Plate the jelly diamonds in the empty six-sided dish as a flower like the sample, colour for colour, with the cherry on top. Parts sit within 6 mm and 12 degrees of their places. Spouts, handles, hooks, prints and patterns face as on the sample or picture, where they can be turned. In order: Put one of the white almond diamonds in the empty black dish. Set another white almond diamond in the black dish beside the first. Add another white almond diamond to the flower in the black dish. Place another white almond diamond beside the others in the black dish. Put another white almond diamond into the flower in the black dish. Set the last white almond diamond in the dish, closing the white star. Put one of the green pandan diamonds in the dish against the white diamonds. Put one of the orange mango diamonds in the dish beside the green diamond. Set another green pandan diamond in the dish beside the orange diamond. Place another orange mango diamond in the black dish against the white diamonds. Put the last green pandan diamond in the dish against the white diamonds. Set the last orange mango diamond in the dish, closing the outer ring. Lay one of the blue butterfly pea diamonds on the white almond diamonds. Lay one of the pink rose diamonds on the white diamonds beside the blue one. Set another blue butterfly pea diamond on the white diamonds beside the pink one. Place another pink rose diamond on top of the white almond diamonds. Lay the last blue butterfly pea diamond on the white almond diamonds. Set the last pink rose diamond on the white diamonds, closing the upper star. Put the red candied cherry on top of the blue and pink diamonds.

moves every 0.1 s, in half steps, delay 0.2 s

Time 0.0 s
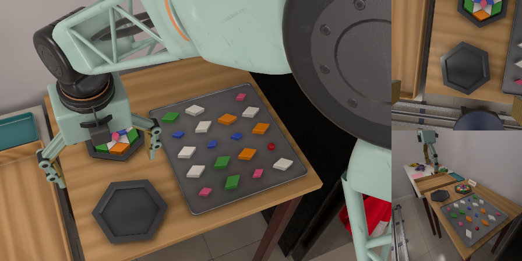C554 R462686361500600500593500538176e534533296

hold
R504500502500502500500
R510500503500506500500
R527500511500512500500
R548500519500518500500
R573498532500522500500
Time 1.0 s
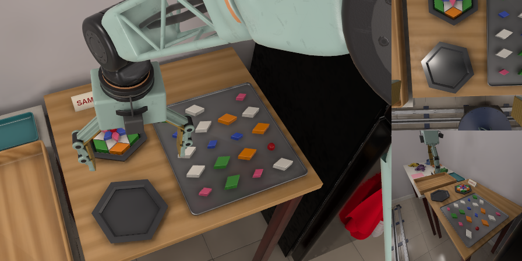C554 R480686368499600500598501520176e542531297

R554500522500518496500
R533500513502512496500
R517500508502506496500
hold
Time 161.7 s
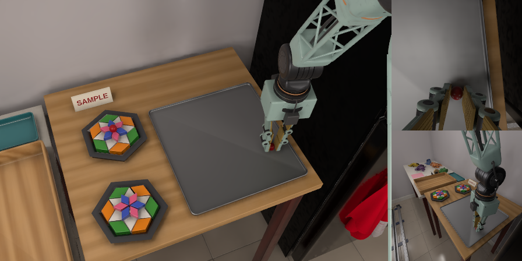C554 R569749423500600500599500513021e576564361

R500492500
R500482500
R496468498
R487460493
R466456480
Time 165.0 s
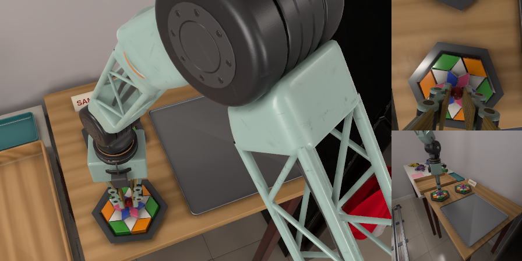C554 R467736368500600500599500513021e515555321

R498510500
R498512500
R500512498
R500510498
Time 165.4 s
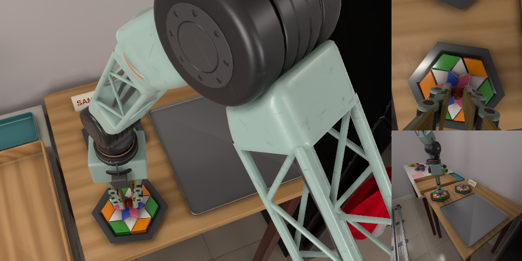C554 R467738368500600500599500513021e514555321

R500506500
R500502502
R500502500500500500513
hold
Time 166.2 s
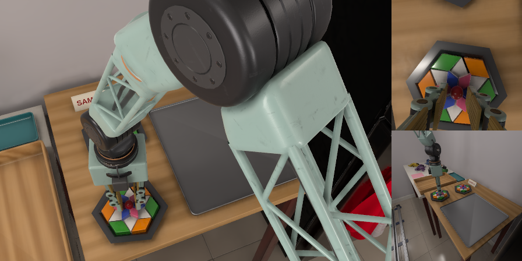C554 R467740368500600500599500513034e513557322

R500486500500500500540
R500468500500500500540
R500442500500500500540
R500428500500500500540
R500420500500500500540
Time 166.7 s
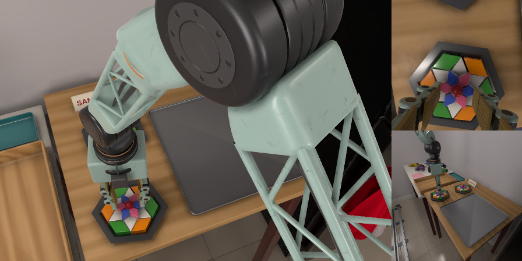C554 R467735368500600500599500513064e515555321

R500422500500500500534
R498438502
R498458502
R500482502
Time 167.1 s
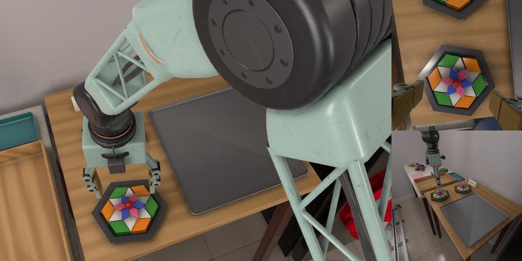C554 R467719368499600501599500513120e522546313

R500496500
hold
hold
hold
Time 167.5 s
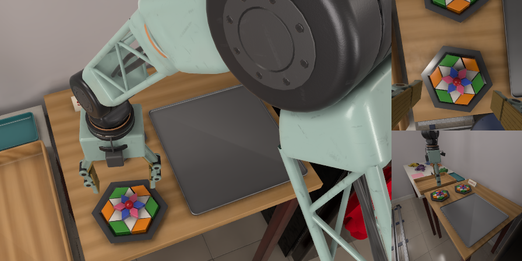C554 R467715368500600501599500513120e524544311

hold
hold
hold
hold
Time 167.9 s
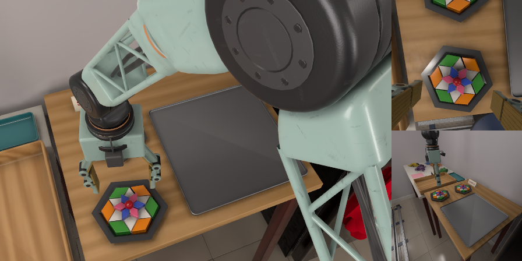C554 R467715368500600500599500513120e524544311

hold
hold
hold
hold
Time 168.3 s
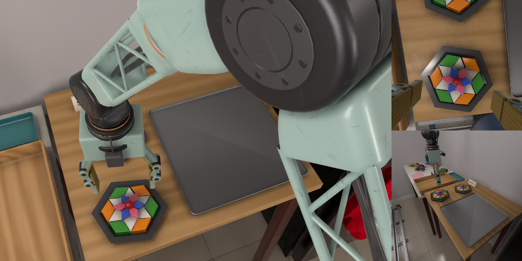C554 R467715368500600500599500513120e524544311

done
